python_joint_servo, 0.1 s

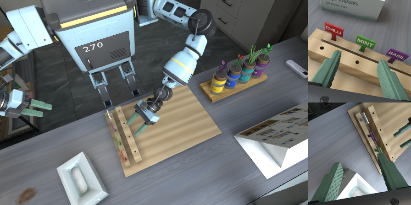R joints 47 75 -10 121 115 -89 54, 367 -312 284, 0 58 -81, 25 79 56, 56. L joints 114 26 -128 99 13 6 -109, 494 -22 114, 16 -81 -57, -98 -19 0, 58. Torso joints 454. Base. Camera 905 -45 841, -55 18 -81, 40 91 -7
right.servo_j([0.814, 1.311, -0.169, 2.108, 2.009, -1.556, 0.951])
right.gripper.move(0.056)
left.servo_j([1.998, 0.445, -2.227, 1.720, 0.229, 0.097, -1.895])
left.gripper.move(0.058)
torso.move(0.454)
base.move(0.000, 0.000, 0.000)

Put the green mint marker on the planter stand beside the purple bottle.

right.servo_j([0.813, 1.311, -0.167, 2.109, 2.010, -1.555, 0.951])
left.servo_j([1.958, 0.317, -2.244, 1.531, 0.181, 0.304, -1.907])
